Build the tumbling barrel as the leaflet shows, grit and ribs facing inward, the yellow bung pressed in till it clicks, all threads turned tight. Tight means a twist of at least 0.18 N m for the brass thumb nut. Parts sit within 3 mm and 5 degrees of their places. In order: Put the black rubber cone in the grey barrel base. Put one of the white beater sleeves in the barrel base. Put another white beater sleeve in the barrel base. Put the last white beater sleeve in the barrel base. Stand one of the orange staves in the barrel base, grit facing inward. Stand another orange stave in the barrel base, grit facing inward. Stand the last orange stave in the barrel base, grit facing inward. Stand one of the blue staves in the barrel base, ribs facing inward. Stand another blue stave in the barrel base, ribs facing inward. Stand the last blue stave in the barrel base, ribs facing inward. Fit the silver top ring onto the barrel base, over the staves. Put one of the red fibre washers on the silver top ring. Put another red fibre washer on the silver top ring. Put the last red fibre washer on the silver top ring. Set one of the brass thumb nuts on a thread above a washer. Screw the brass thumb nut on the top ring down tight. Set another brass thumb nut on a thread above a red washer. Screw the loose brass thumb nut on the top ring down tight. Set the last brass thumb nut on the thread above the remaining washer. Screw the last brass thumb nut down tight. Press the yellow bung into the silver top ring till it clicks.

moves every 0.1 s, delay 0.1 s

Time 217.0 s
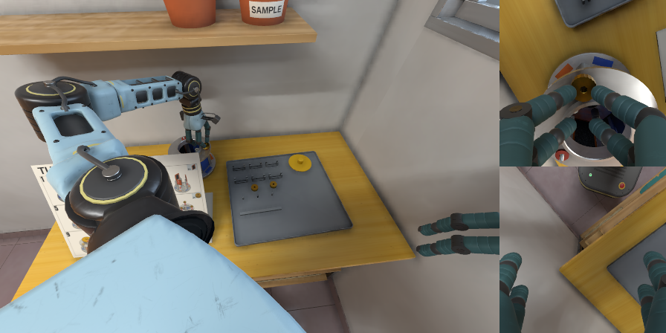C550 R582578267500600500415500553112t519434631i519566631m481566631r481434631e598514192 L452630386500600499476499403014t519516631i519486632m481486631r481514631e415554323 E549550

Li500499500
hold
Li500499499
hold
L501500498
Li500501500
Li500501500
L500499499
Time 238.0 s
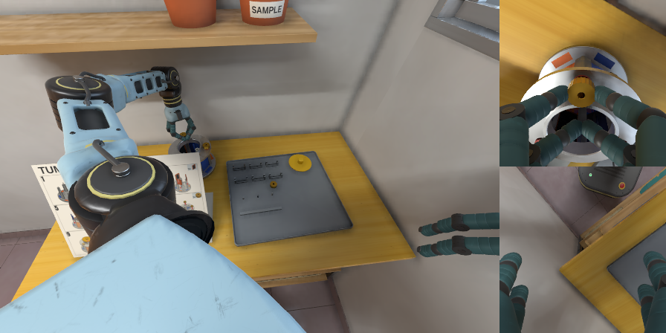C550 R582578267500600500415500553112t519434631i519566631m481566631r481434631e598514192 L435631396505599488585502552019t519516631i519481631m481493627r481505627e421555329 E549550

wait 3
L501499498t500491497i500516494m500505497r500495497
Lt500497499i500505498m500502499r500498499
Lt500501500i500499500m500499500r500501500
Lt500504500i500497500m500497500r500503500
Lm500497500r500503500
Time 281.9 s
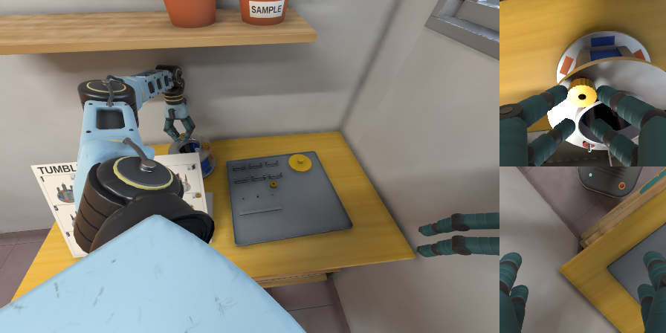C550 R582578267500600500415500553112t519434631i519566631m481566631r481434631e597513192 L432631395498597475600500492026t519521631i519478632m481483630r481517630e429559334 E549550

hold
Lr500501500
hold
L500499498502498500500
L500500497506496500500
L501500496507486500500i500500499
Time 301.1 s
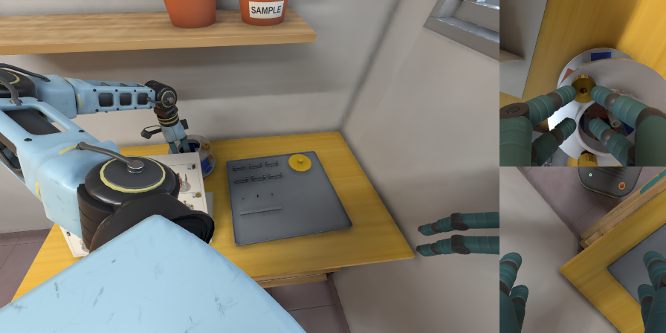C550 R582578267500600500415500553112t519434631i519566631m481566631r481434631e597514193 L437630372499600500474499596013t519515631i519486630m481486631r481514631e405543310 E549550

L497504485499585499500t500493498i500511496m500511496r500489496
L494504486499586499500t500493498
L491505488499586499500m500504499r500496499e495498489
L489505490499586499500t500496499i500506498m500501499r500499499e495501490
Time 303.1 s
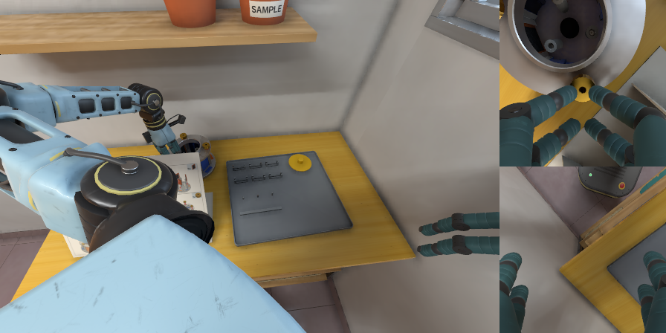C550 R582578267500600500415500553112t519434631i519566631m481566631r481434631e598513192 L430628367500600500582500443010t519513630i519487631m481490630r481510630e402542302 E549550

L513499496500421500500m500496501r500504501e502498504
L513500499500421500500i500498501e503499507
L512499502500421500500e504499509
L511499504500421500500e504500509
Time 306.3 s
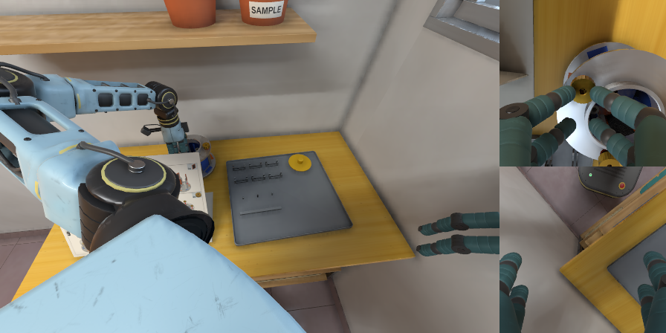C550 R582578267500600500415500553112t519434631i519566631m481566631r481434631e597514193 L437630371499600501499499600013t518514631i519485630m481486631r481514631e405542309 E549550

L495505486499583499500e495499490
L492505488499583499500e495500490
L490505490499583499500t500501501e495500490
L488505492499583499500t500501502e496502492
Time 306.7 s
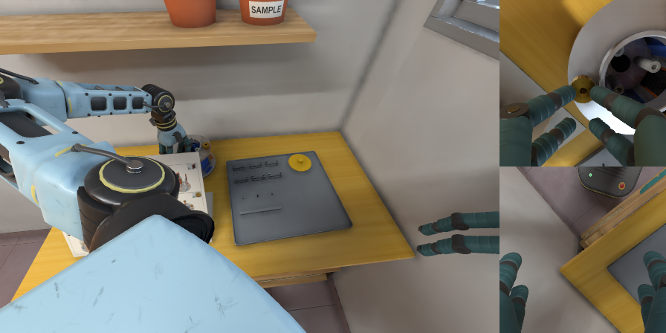C550 R582578267500600500415500553112t519434631i519566631m481566631r481434631e597514193 L436629368499600501575500566013t519514631i519486631m481486631r481514631e404541306 E549550

L487505495499583500500e497502494
L487505498499583500500i500499501e497503495
L486506500499583500500i500500501e498505498
L487506503498583500500e499506501
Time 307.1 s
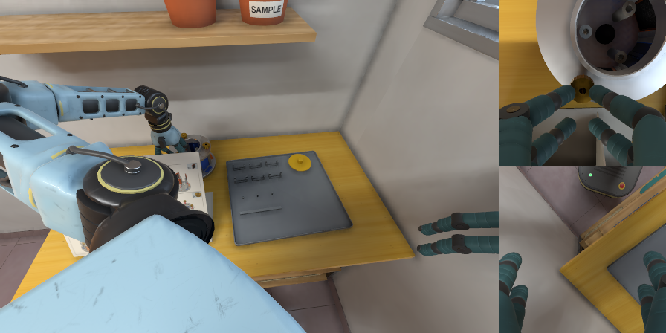C550 R582578267500600500415500553112t519434631i519566631m481566631r481434631e597513193 L432629367500600502599500487013t519514632i519485631m481486631r481514631e402541303 E549550

L488506506498584501500e501507505
L490506509499584501500t499502501e502507507
L493506511499584501500t499503500e503507509
L495504510499571501500e503506509
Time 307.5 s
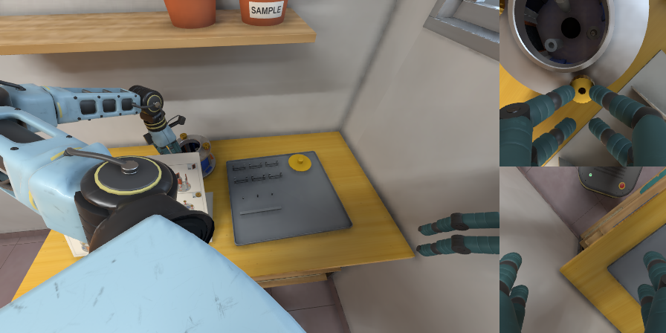C550 R582578267500600500415500553112t519434631i519566631m481566631r481434631e597514194 L429629369501600501554500416013t519514632i519485631m481486631r481514631e402543304 E549550

L497499506499548501500e502504506
L498497503
L499497500
hold
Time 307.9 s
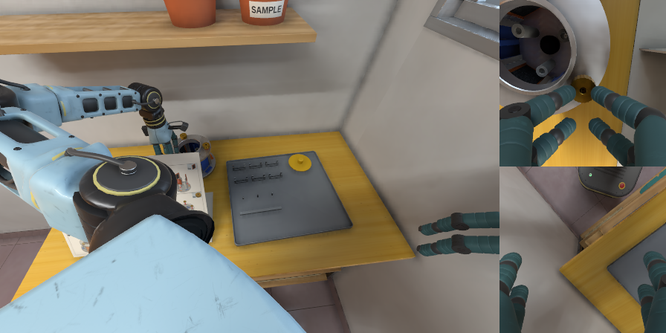C550 R582578267500600500415500553112t519434631i519566631m481566631r481434631e597514193 L428629370501600500507500400014t518516631i519486631m481486631r481514631e403544304 E549550

hold
Lt501499500
hold
hold
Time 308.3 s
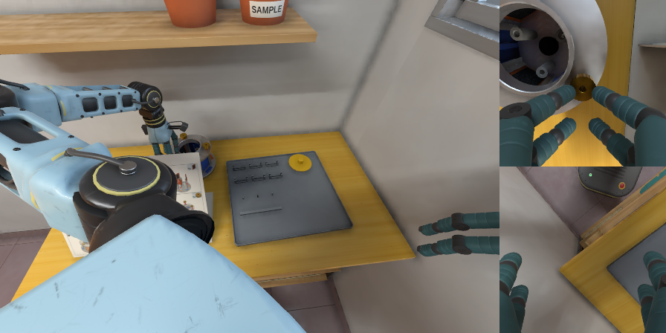C550 R582578267500600500415500553112t519434631i519566631m481566631r481434631e598513193 L428629370500600500505500400014t519516632i519485632m481486631r481514631e403544304 E549550

L501499495500476500500t500499499i500500499
L503498491500452501500
L505498488500432501500e499493495
L507498487500423501500e499496496
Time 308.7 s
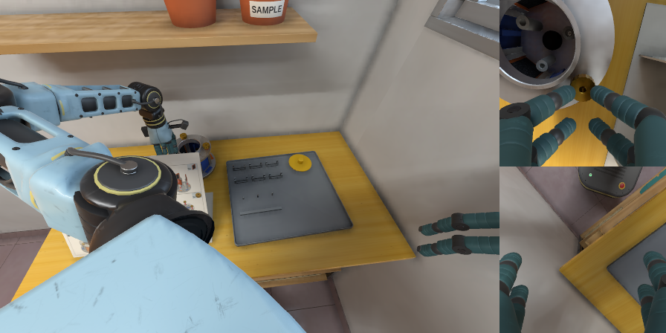C550 R582578267500600500415500553112t519434631i519566631m481566631r481434631e598513192 L429629369500600500540500408013t519515631i519485631m481486631r481514631e403542303 E549550

L509499489500420500500e499496496
L510499491500419500500e500497499
L511500494500419500500e501497501
L512500496500418500500e502496503
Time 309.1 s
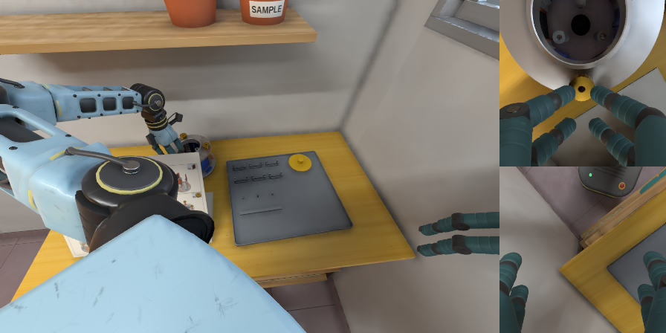C550 R582578267500600500415500553112t519434631i519566631m481566631r481434631e598513193 L432628366500600500595500469013t519515631i519485631m481486631r481514631e403541303 E549550

L513499499500418500500e503498506
L513499501500418500500e504499508
L512499504500418500500e504500509
L510500506500418501500e505501511
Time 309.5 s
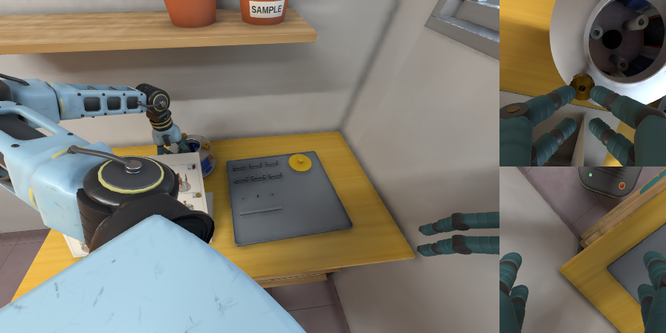C550 R582578267500600500415500553112t519434631i519566631m481566631r481434631e597513193 L435628366500600500586500551013t519515631i519485631m481486631r481514631e404541305 E549550

L508499509500418501500e505502511
L506499510500418501500e506501512
L504499511500418500500e505502510
L501499511501418500500e505502510
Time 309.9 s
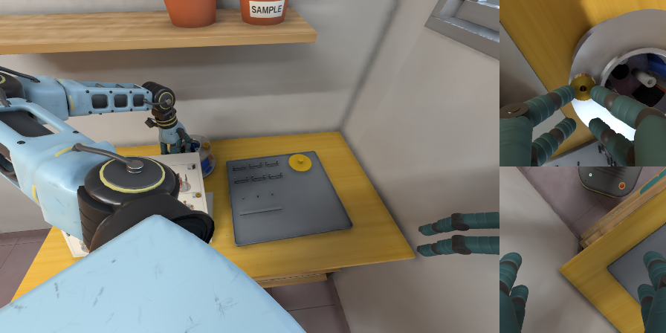C550 R582578267500600500415500553112t519434631i519566631m481566631r481434631e597513192 L437629370500600499517501599013t519515631i519485631m481486631r481514631e405541308 E549550

L498499512501418500500e505501509
L496499511501419500500e504500507
L492499510500419500500e504501507
L490499508500419500500e503500505
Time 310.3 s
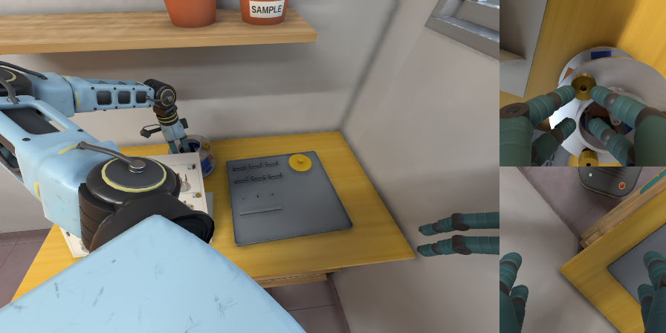C550 R582578267500600500415500553112t519434631i519566631m481566631r481434631e597513192 L437628373500600500437500577013t519515631i519485631m481486631r481514631e406541310 E549550

L489499505500418500500e502499503
L488499503500418500500e501497501
L487499500500418500500e500496499
L487500497500422500500e500495498
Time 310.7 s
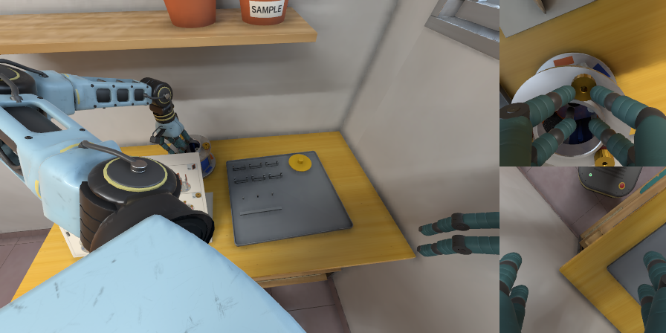C550 R582578267500600500415500553112t519434631i519566631m481566631r481434631e598513192 L433629375500600500400500503013t519515631i519485631m481486631r481514631e407541311 E549550

L491504496500442500500e500497499
L495507497500469500500
L501507499500509500500
L507506501500542500500t500500501
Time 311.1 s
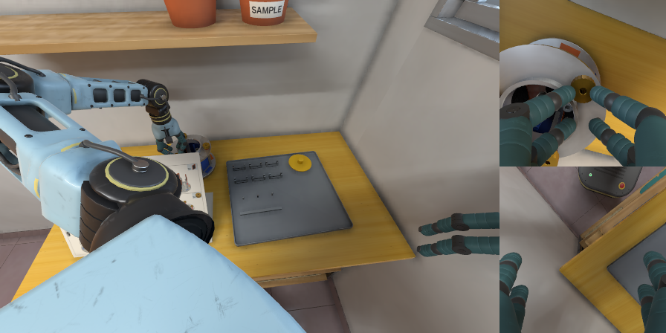C550 R582578267500600500415500553112t519434631i519566631m481566631r481434631e598514193 L431630375500600500409500459013t519514630i519485631m481486631r481514631e407540311 E549550

L511506501500565500500e502507505
L513505500501576500500e500507502
L513506497501581500500e499506500
L513506495501583499500e498504498
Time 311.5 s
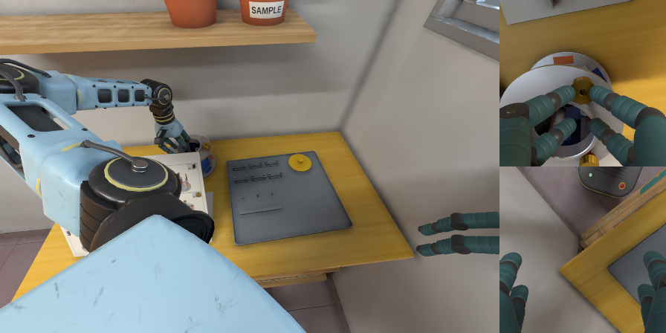C550 R582578267500600500415500553112t519434631i519566631m481566631r481434631e597514194 L434629375500600500404500527013t519514630i519485631m481486631r481514631e407542312 E549550

L512506492500583499500e499502499
L510506490500583499500t500501502i500501501e498501497
L508506488500583499500e497501495
L505506486500583499500t499501502e496500493
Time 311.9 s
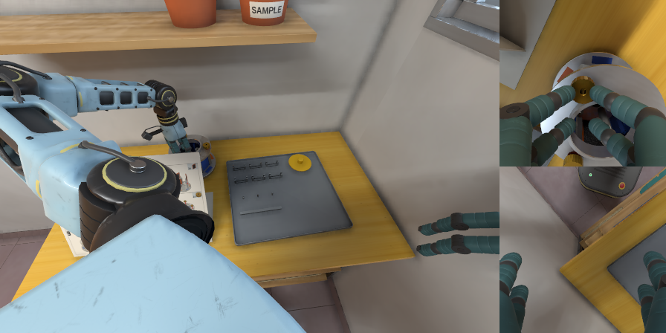C550 R582578267500600500415500553112t519434631i519566631m481566631r481434631e597514194 L437629373499600500458499591012t519514631i519485631m481486631r481514631e407542311 E549550

L503506485499583499500e496500493
L500506485499583499500t499502501e495500491
L497506486498583499500e495500491
L495506487498584499500t499502501e495501491
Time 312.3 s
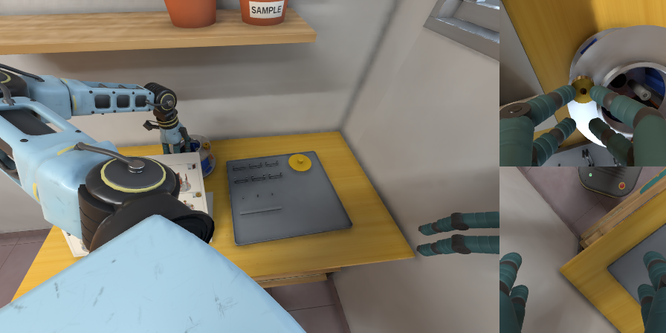C550 R582578267500600500415500553112t519434631i519566631m481566631r481434631e597514193 L437629369499600501540499591012t519514631i519486632m481486631r481514631e405541308 E549550

L492506488498584499500i500501499e496500492
L490506490498584499500e496501492
L489506492498583499500i500501499e497501494
L487506495498583500500e497503495
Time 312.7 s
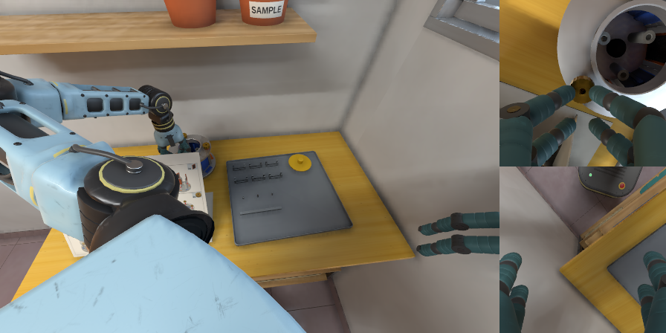C550 R582578267500600500415500553112t519434631i519566631m481566631r481434631e597514193 L434629367500600502596500529012t519513631i519485631m481486631r481514631e403541305 E549550

L487506498498583500500t499503502e498505498
L487506501498583500500t499504502e499505500
L487506504498583501500e500505502
L489506506498583501500t499505502e501507505
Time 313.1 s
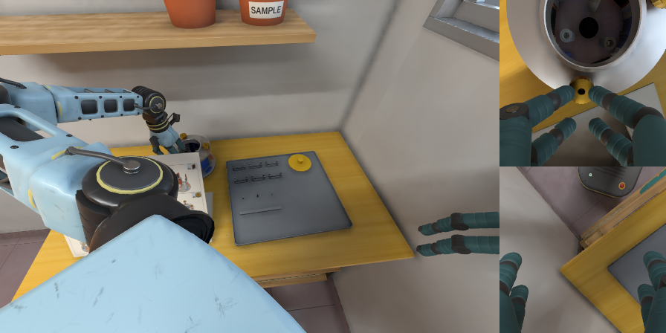C550 R582578267500600500415500553112t519434631i519566631m481566631r481434631e597514193 L430630367501600501585500447012t518513631i519485631m481486631r481514631e402542304 E549550

L491506509499583501500i500502500e502507507
L493505510499580501500t500506502e502507507
L495502508499560501500t500506502
L497498503499533501500t500506502i500502500
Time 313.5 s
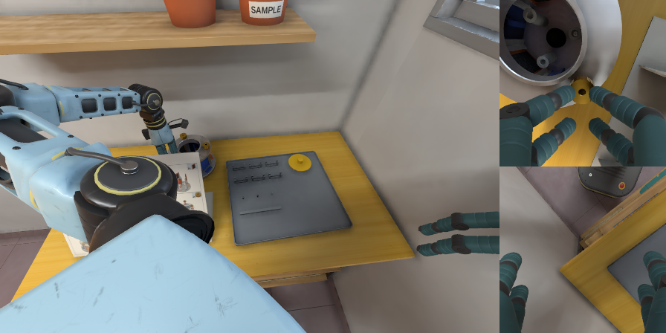C550 R582578267500600500415500553112t519434631i519566631m481566631r481434631e597514193 L428629370501600500520500402012t518514631i519486631m481486631r481514631e403544305 E549550

L499497497499493501500
L501497491500460501500
L504497488500437501500e499495496
L507498487500425501500t500497499e499495496
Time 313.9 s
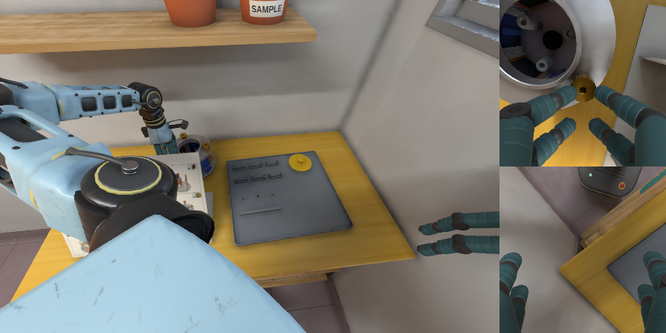C550 R582578267500600500415500553112t519434631i519566631m481566631r481434631e598513192 L429629368500600500540500409016t518519633i519487631m481486631r481514631e403542303 E549550

L509499489500421501500t500496498i500499500e500495498
L510500491500419500500e501496500
L512500494500418500500e502497503
L513499496500418500500i500499500e502498504
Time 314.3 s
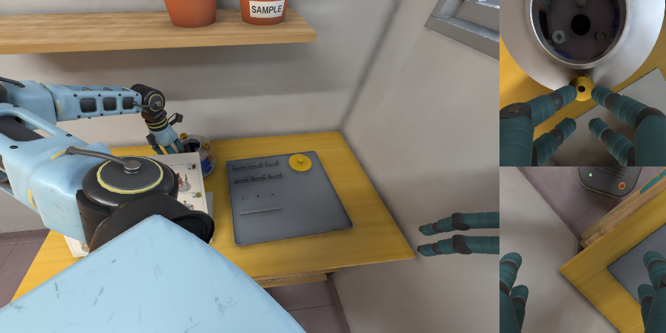C550 R582578267500600500415500553112t519434631i519566631m481566631r481434631e597513193 L431629366500600500595500469012t518515631i519487631m481486631r481514631e403541303 E549550

L513499499500418500500i500498500e503498506
L512499501500418500500e504499508
L511500504500418500500e505500510
L511500507500418500500e505501511
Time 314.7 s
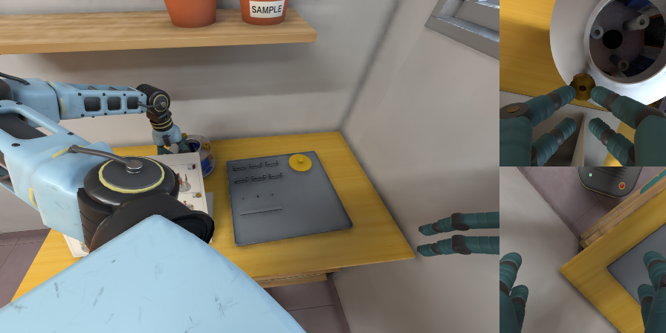C550 R582578267500600500415500553112t519434631i519566631m481566631r481434631e598513193 L435629366500600500586500551014t518515631i519485631m481486631r481514631e404540305 E549550

L509499509500418500500e505502511
L506499510500418500500e505502511
L503499511500418500500e505502510
L501499511500418501500e505502510
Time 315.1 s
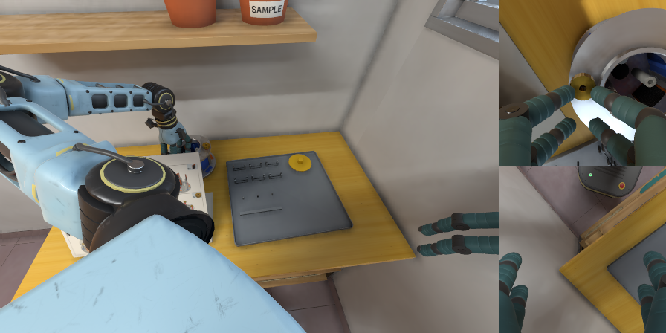C550 R582578267500600500415500553112t519434631i519566631m481566631r481434631e597513192 L438629370500600500517500599014t518515631i519485631m481486631r481514631e405541308 E549550

L498499512500419501500
L496499511500419501500
L492500509500419500500
L490500508501418500500e502500503
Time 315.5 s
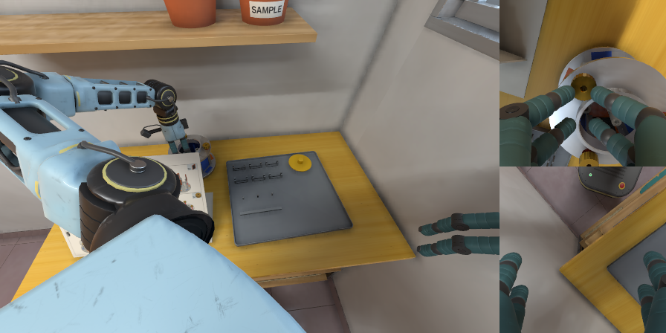C550 R582578267500600500415500553112t519434631i519566631m481566631r481434631e597513192 L436629373500600500437500578014t518515631i519485631m481486631r481514631e407541311 E549550

L489499505501418500500
L487499503501418500500
L487499500500418500500
L488499497500422500500e500495498
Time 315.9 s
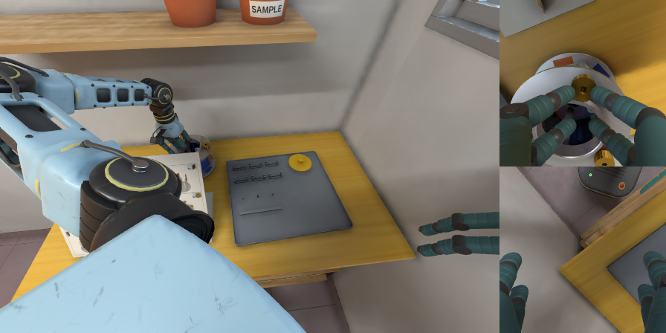C550 R582578267500600500415500553112t519434631i519566631m481566631r481434631e598513192 L433629375500600500400500503014t518515631i519485631m481486631r481514631e407540311 E549550

L491499497500442500500e499498498
hold
L497499498500485500500
hold
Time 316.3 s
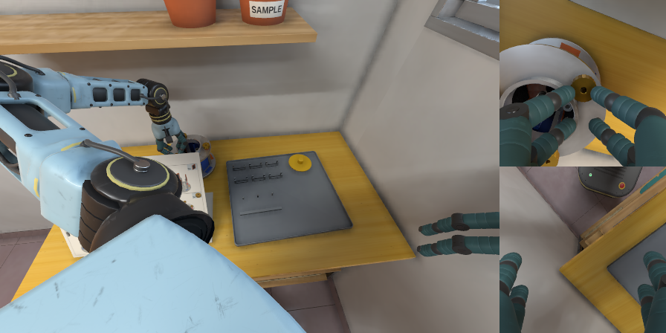C550 R582578267500600500415500553112t519434631i519566631m481566631r481434631e598514192 L431629375500600500411500455014t518515631i519485631m481486631r481514631e407540310 E549550

hold
hold
L500503498
L500507499500503500500
L504507500500523500500
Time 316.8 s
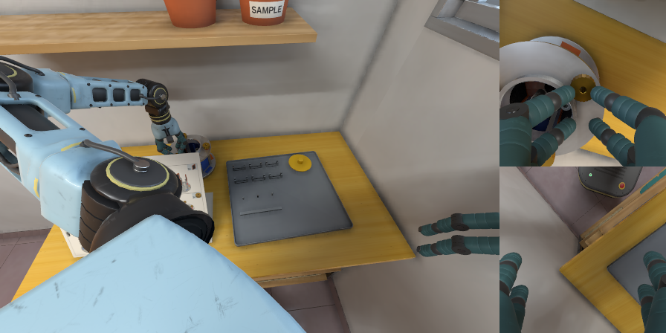C550 R582578267500600500415500553112t519434631i519566631m481566631r481434631e598514192 L431629375500600500411500454014t518515631i519485631m481486631r481514631e407540310 E549550

L507505501500547500500
L511505500500566500500t501500501i500500501
L512505499500577500500e500507502
L513505496500581500500
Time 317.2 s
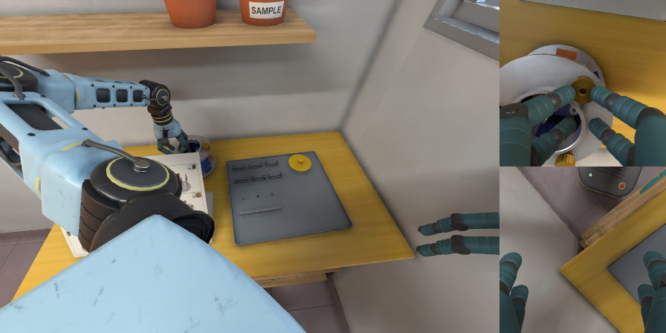C550 R582578267500600500415500553112t519434631i519566631m481566631r481434631e597514193 L433630376500600500400500496014t519515631i519485630m481486631r481514631e407541312 E549550

L512505493501582500500t500499501i500500501
L511505490500582500500
L509505489500582499500i500500501e497502496
L506505487500583499500e496502494
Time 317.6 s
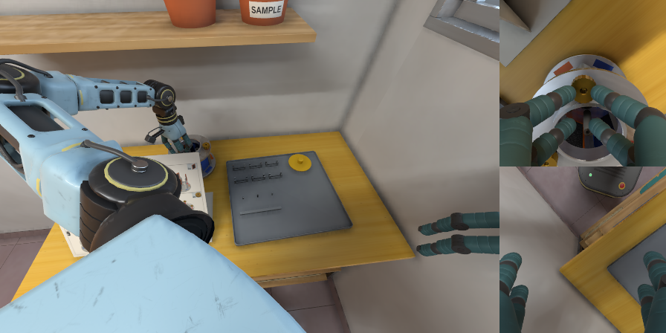C550 R582578267500600500415500553112t519434631i519566631m481566631r481434631e597514193 L436630374499600500431499573013t519515631i519486631m481486631r481514631e407541312 E549550

L504506486500583499500e495502492
L501506485500583499500e495500491
L499506485499582499500e495499491
L496506486499582499500t499499500e495499491
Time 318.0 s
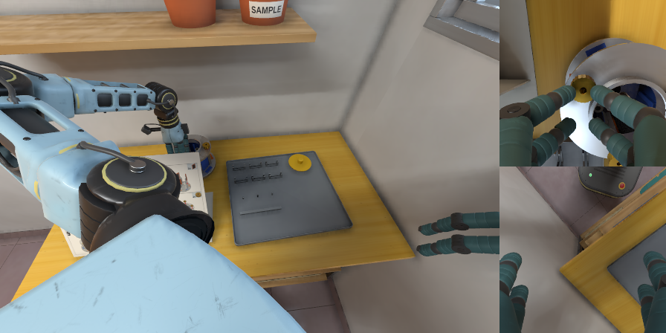C550 R582578267500600500415500553112t519434631i519566631m481566631r481434631e597514193 L437630371499600501510499599013t519515631i519486631m481486631r481514631e405541309 E549550

L493506487499583499500e495498490
L491506489499583499500i500500501e495499490
L489506491498583499500e496500492
L488506493498583500500e496503493
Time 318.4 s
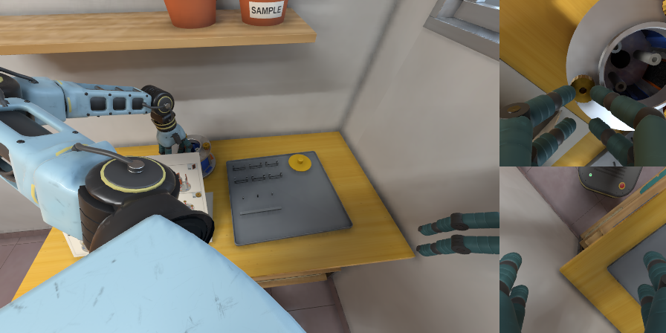C550 R582578267500600500415500553112t519434631i519566631m481566631r481434631e597514193 L435630367499600501582500557013t519514631i519485631m481486631r481514631e404540306 E549550

L487506496498583500500e497504495
L487506499498583500500e497505496
L487506501498582500500e498505498
L488506504498582500500e499507501
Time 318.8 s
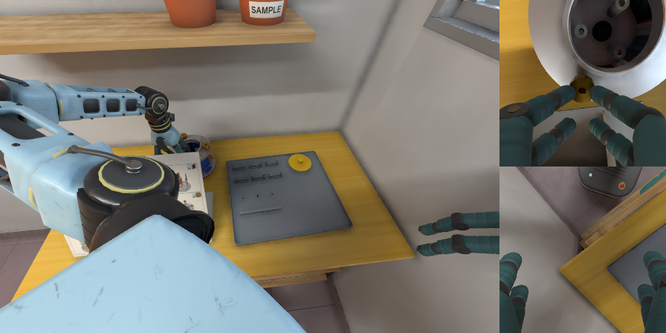C550 R582578267500600500415500553112t519434631i519566631m481566631r481434631e597513193 L432630367500600501597501476013t518514631i519485631m481486631r481514631e403541304 E549550

L489506507498582500500i500501500
L491506509498583500500t500501500
L494505510499579500500
L496501508499559501500i500502500
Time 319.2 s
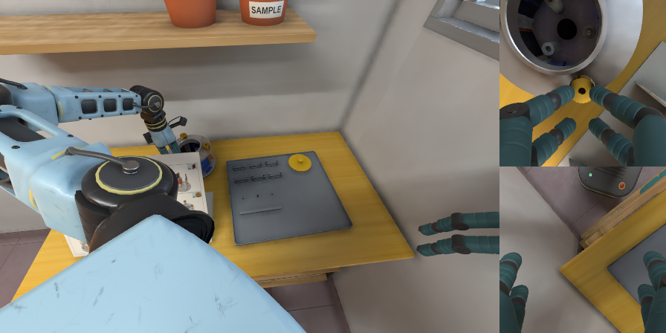C550 R582578267500600500415500553112t519434631i519566631m481566631r481434631e597514193 L429630369500600501546501411013t518514631i519485631m481486631r481514631e403543305 E549550

L498497504499532501500
L500497497499493501500e500500500
L501497492499460500500
L504498488500436500500e498496494
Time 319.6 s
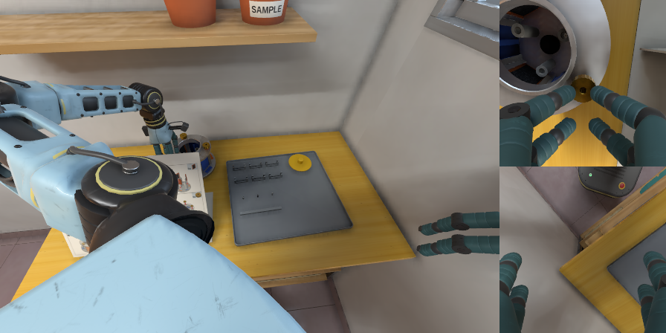C550 R582578267500600500415500553112t519434631i519566631m481566631r481434631e597513193 L428629370500600500517500402013t518515631i519486631m481486631r481514631e403543304 E549550

L506498487500425500500e499496496
L509499488500420500500e500496498
L510499491500419500500i500499500e501496500
L512499494500418500500e502496503
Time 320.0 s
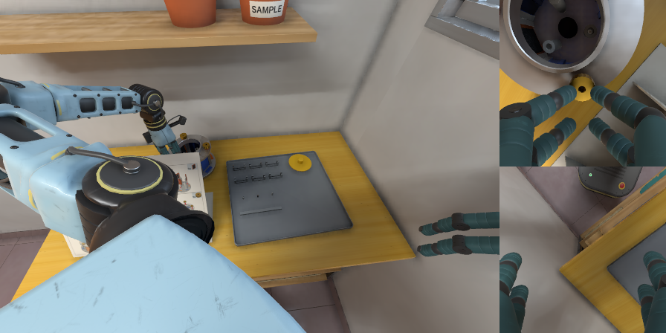C550 R582578267500600500415500553112t519434631i519566631m481566631r481434631e598513193 L430629367500600500581500441012t518515631i519486631m481486631r481514631e403541303 E549550

L513499496500418500500e503497505
L513499499500418500500e503498506
L513499501500418500500e504499508
L512499504500418500500e505500510
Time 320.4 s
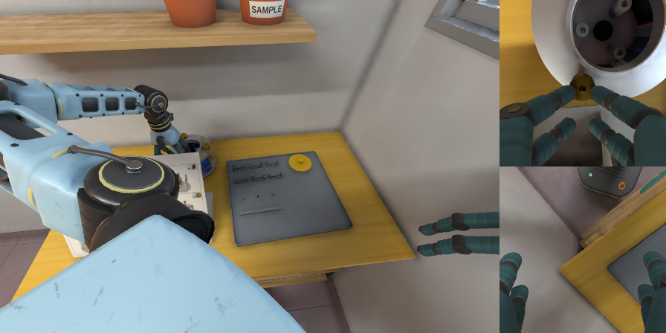C550 R582578267500600500415500553112t519434631i519566631m481566631r481434631e598513193 L434629366500600500597500522013t518515631i519486631m481486631r481514631e404540304 E549550

L510500506500419500500e505501511
L508500509500419500500e505502511
L506499510500418500500e505503511
L504499511500418500500
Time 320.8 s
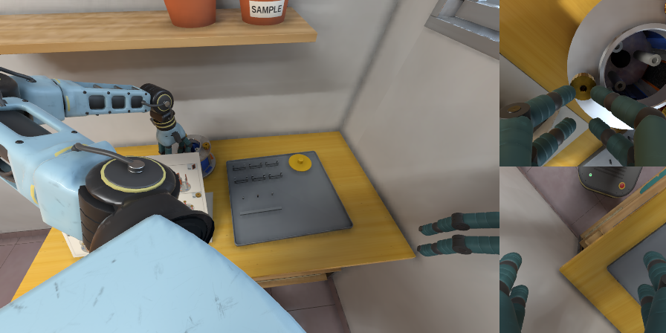C550 R582578267500600500415500553112t519434631i519566631m481566631r481434631e597513193 L437629368500600500547500588013t518515631i519485631m481486631r481514631e405541307 E549550

L501499512500418500500
L498499512500418500500
L495500511500418500500e505501509
L492499509500418500500e503500505
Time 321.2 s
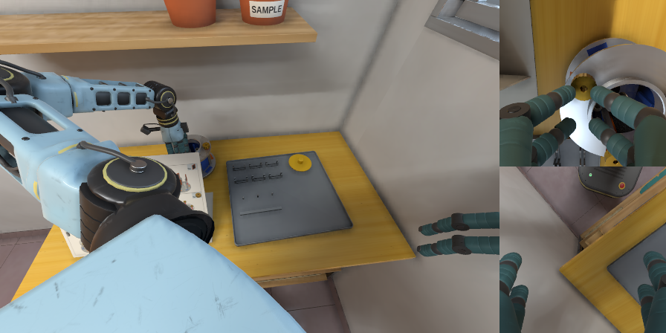C550 R582578267500600500415500553112t519434631i519566631m481566631r481434631e597513192 L437629372500600500464500593013t518515631i519485631m481486631r481514631e407540310 E549550

L490499508500419501500e502502504
L489499505500419501500
L488499503500419501500
L487499500501418500500
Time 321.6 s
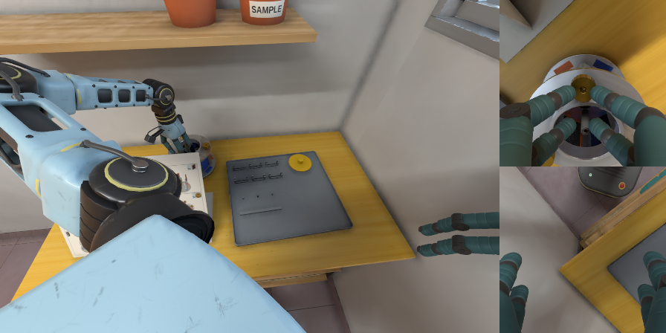C550 R582578267500600500415500553112t519434631i519566631m481566631r481434631e598513192 L434629375500600500406500534013t518515631i519485631m481486631r481514631e407540311 E549550

L487500497501422500500e500495498
L490504497501442500500
L495507497500469500500
L501507499500508500500
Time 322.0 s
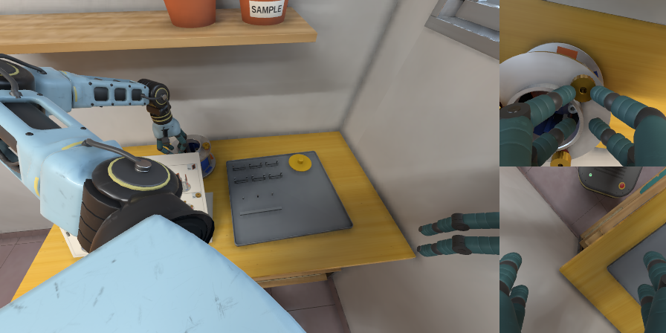C550 R582578267500600500415500553112t519434631i519566631m481566631r481434631e597513192 L431630375500600500408500461013t518515631i519486631m481486631r481514631e407539311 E549550

L507506501500542500500
L511506501500565500500e501508505
L513505499500577500500e500508503
L513505496500581500500e499507501
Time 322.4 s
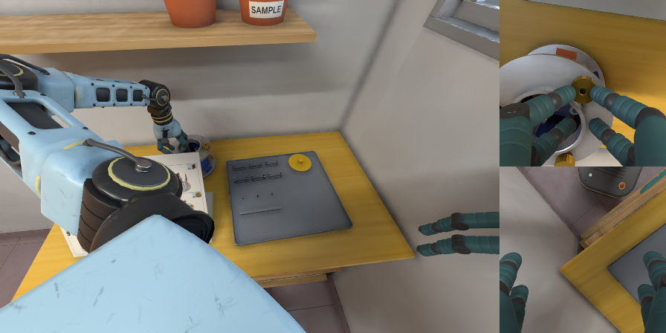C550 R582578267500600500415500553112t519434631i519566631m481566631r481434631e597514193 L432630376500600500400500496013t518515631i519486631m481486631r481514631e407541313 E549550

L512505494500583500500e499505500
L511505491500583500500e498501497
L509505489500583499500i500499501e498501497
L507505487500583499500e497500495
